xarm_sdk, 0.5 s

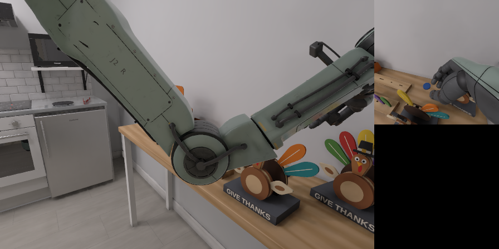R 587 -296 277, 15 56 -81, 98 -21 4, 16, tips 20 38 149, 31 73 150, 8 74 150, -13 48 80. Base. Camera -39 -408 429, 71 64 -28, 67 -74 0
arm.set_servo_cartesian([586.6, -296.2, 277.1, 177.3, -35.4, 79.6])
arm.set_gripper_position(118)
arm.move_thumb(19.7, 38.4, 148.9)
arm.move_index(31.3, 73.4, 149.9)
arm.move_middle(8.3, 73.6, 149.9)
arm.move_ring(-13.4, 48.1, 79.7)
base.move(0.0, 0.0, 0.0)

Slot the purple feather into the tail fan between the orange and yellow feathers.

arm.set_servo_cartesian([627.4, -207.6, 281.0, 178.5, -13.9, 78.9])
arm.set_gripper_position(116)
arm.move_thumb(19.7, 38.0, 148.9)
arm.move_index(31.3, 73.6, 149.9)
arm.move_middle(8.2, 73.2, 149.8)
arm.move_ring(-13.4, 48.1, 79.8)
